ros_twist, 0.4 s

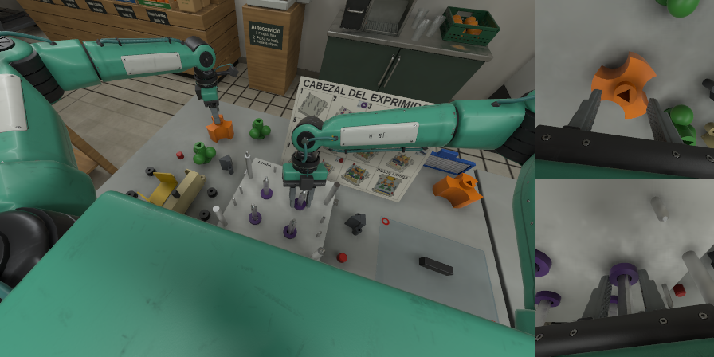R 377 8 888, -39 -13 -91, 34 -94 -1, 36. L 620 398 923, 0 0 -100, -87 -50 0, 61. Base. Camera 122 24 1388, 51 17 -84, 32 -95 0

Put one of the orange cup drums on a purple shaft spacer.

right_twist: {linear: {x: -0.002, y: 0.001, z: -0.013}, angular: {x: 0.00, y: 0.00, z: 0.00}}
right_gripper: {position: 0.000}
left_twist: {linear: {x: 0.000, y: 0.000, z: 0.000}, angular: {x: 0.00, y: 0.00, z: 0.00}}
left_gripper: {position: 0.061}
cmd_vel: {linear: {x: 0.000, y: 0.000}, angular: {z: 0.000}}
